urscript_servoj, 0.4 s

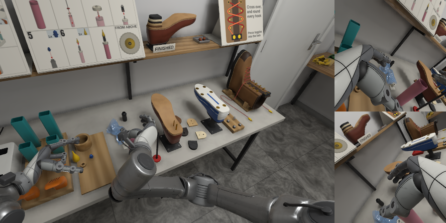R joints 44 -1 -48 110 -44 -115 131, 613 3 242, 90 24 -38, 25 -97 0, 69, tips 12 8 134, 25 93 135, 6 94 135, -12 95 131. L joints 19 64 -17 124 81 -31 67, 600 210 189, 0 -94 -34, -100 0 0, 104, tips 9 10 133, 26 -112 135, 7 -112 135, -11 -43 71. Torso joints 626. Base. Camera 176 118 713, 64 -37 -67, -44 -89 7
servoj([0.7651, -0.0230, -0.8417, 1.9169, -0.7695, -2.0146, 2.2921]) # right
rq_move(86) # right
set_thumb([0.012, 0.008, 0.134]) # right
set_index([0.025, 0.093, 0.135]) # right
set_middle([0.006, 0.094, 0.135]) # right
set_ring([-0.012, 0.095, 0.131]) # right
servoj([0.3301, 1.1111, -0.3031, 2.1705, 1.4200, -0.5476, 1.1690]) # left
rq_move(0) # left
set_thumb([0.009, 0.010, 0.133]) # left
set_index([0.026, -0.112, 0.135]) # left
set_middle([0.007, -0.112, 0.135]) # left
set_ring([-0.011, -0.043, 0.071]) # left
set_torso([0.626])
set_base([0.000, 0.000, 0.0000])

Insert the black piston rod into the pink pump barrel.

servoj([0.7655, -0.0237, -0.8418, 1.9166, -0.7703, -2.0152, 2.2926]) # right
rq_move(28) # right
set_thumb([0.010, -0.006, 0.134]) # right
set_index([0.025, 0.107, 0.136]) # right
set_middle([0.006, 0.107, 0.135]) # right
set_ring([-0.012, 0.053, 0.106]) # right
set_thumb([0.008, 0.010, 0.133]) # left
set_middle([0.007, -0.113, 0.135]) # left
set_base([0.000, 0.000, -0.0001])
